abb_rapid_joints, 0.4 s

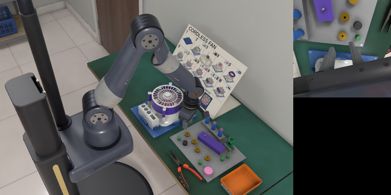R joints 22 36 105 1 39 -135, 414 -137 77, 0 1 -100, -92 -39 0, 34. Torso joints 468. Base. Camera -215 -755 1128, 38 58 -72, 84 -55 1
MoveAbsJ [21.5,36.1,104.6,1.0,39.5,-135.1], vmax, fine, tool0;
g_MoveTo 34.4;
Set_torso [468.5];
Set_base [0.0,0.0,0.0];

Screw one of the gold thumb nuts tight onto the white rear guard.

MoveAbsJ [22.9,38.8,104.3,0.3,36.9,-137.6], vmax, fine, tool0;
g_MoveTo 34.3;
Set_base [0.1,-0.1,0.0];
